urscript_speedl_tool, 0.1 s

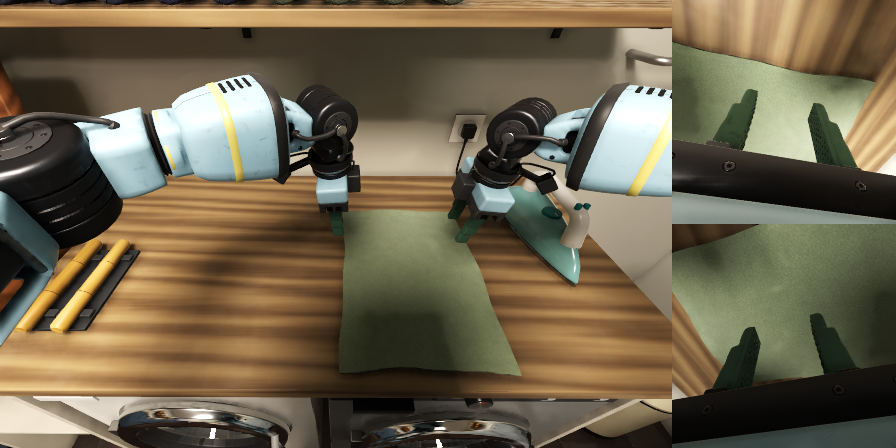R 240 374 413, -10 99 11, -2 11 -99, 50. L 4 361 419, 9 99 12, 1 -12 99, 51. Base. Head 0 42. Camera 504, 0 67 74, 100 0 0

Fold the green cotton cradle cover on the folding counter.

speedl(in_tool([0.000, 0.000, 0.000, 0.00, 0.00, 0.00]), a=5) # right
rq_move(139) # right
speedl(in_tool([0.000, 0.000, 0.000, 0.00, 0.00, 0.00]), a=5) # left
rq_move(138) # left
set_base([-0.001, -0.063, 0.00])
set_head([0.00, 0.00])
